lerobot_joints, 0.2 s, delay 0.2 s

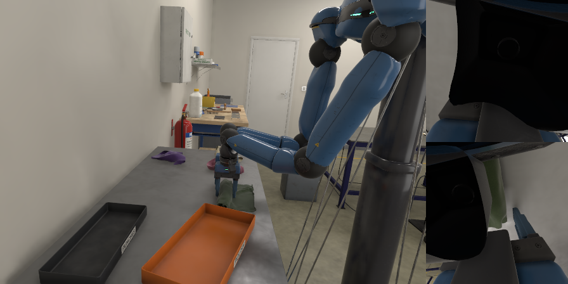R joints -1 -1 104 0 -102 -87, 427 -207 16, 0 0 -100, 100 -3 0, 68. L joints -42 17 81 0 -97 -50, 423 -92 15, 1 0 -100, -100 3 -1, 56. Torso joints 756. Base. Camera 442 892 469, 4 -97 -24, -100 -6 5
{"right_j1.pos": -1.4, "right_j2.pos": -1.4, "right_j3.pos": 104.0, "right_j4.pos": 0.1, "right_j5.pos": -102.5, "right_j6.pos": -87.2, "right_grip.pos": 73, "left_j1.pos": -42.0, "left_j2.pos": 16.8, "left_j3.pos": 80.8, "left_j4.pos": -0.3, "left_j5.pos": -97.4, "left_j6.pos": -49.6, "left_grip.pos": 59, "t1.pos": 755.8, "forward.pos": 0.0, "left.pos": 0.0, "turn_left.pos": 0.0}

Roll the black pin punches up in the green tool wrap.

{"right_j1.pos": -1.4, "right_j2.pos": -1.4, "right_j3.pos": 104.0, "right_j4.pos": 0.1, "right_j5.pos": -102.5, "right_j6.pos": -87.2, "right_grip.pos": 73, "left_j1.pos": -41.8, "left_j2.pos": 17.1, "left_j3.pos": 80.3, "left_j4.pos": -0.3, "left_j5.pos": -97.3, "left_j6.pos": -49.8, "left_grip.pos": 52, "t1.pos": 755.9, "forward.pos": -0.1, "left.pos": 0.2, "turn_left.pos": 0.0}
